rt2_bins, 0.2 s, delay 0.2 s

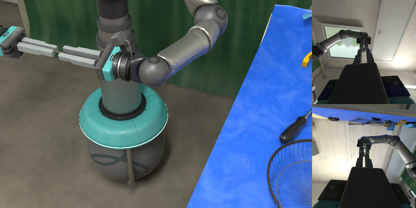R 418 43 209, 0 100 0, -100 0 2, 6. L 417 85 210, 2 -100 -1, 98 2 -19, 13. Camera 1119 605 823, -68 -28 -68, -36 93 -2

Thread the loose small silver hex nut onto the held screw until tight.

0 128 128 128 128 82 128 255 128 128 128 127 174 129 213
